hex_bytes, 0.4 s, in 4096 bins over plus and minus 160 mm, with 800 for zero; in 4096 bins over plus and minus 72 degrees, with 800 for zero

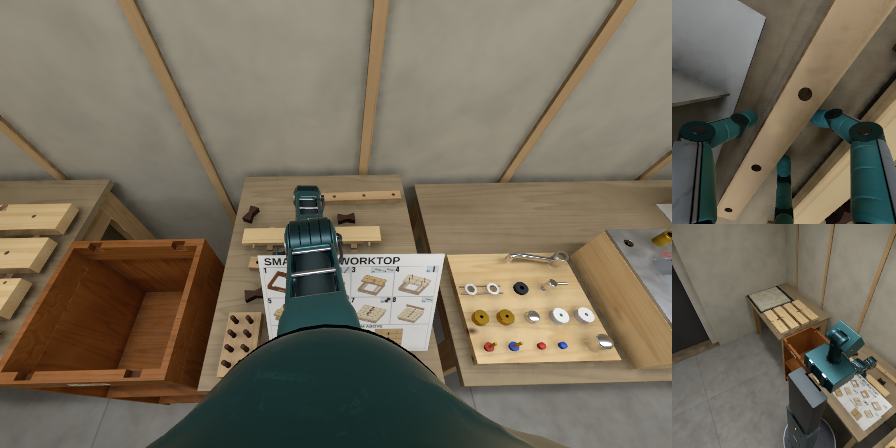R -79 801 417, 1 100 0, 5 0 100, 71, tips 0 -44 152, 38 22 152, -38 22 153. Base. Camera 822, 0 82 58, 100 0 0

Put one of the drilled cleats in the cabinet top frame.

8017FD806800800800A0E80087D8007937C27FF8627C17FF800800800
